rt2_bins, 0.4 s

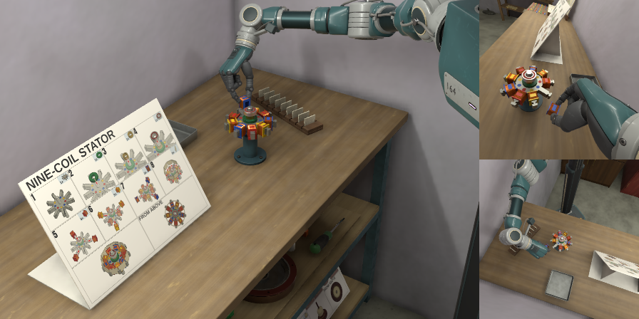R 378 -580 930, -12 35 -93, 95 30 -1, 10, tips 15 29 124, 15 62 125, 7 44 63, -10 43 56, -22 42 51. Base. Camera 895 1049 1858, -25 -80 -55, -95 30 -1

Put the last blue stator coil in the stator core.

0 148 135 124 129 129 104 255 128 128 128 128 128 128 128 128 128 128 128 128 128 128 128 128 128 128
